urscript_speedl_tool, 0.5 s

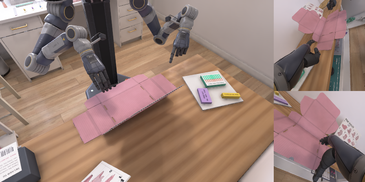R -146 548 502, 14 97 -19, 56 -24 -79, 96, tips 2 -29 113, 21 106 124, 5 102 127, -13 107 122, -28 104 102. L 225 561 711, -4 99 -14, 32 14 94, 0, tips 30 -83 88, 27 -143 96, 6 -40 64, -10 -38 58, -22 -38 55. Base. Camera 639, 2 77 63, 100 -2 0

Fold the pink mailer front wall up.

speedl(in_tool([-0.003, -0.001, 0.001, 0.00, 0.00, 0.00]), a=5) # right
rq_move(0) # right
set_thumb([0.000, 0.000, 0.000]) # right
set_index([0.000, 0.000, 0.000]) # right
set_middle([0.000, 0.000, 0.000]) # right
set_ring([0.000, 0.000, 0.000]) # right
set_little([0.000, 0.000, 0.000]) # right
speedl(in_tool([0.002, -0.002, -0.001, 0.00, 0.00, 0.00]), a=5) # left
rq_move(255) # left
set_thumb([0.000, 0.000, 0.000]) # left
set_index([0.000, 0.000, 0.000]) # left
set_middle([0.000, 0.000, 0.000]) # left
set_ring([0.000, 0.000, 0.000]) # left
set_little([0.000, 0.000, 0.000]) # left
set_base([-0.005, -0.250, 0.337])
